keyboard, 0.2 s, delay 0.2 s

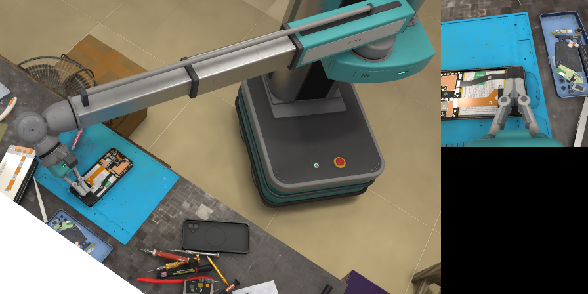R -156 1197 539, 62 63 -47, -61 0 -79, 0. Camera 1227, 13 86 49, 99 -15 0

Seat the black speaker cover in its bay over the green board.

> f1 w1
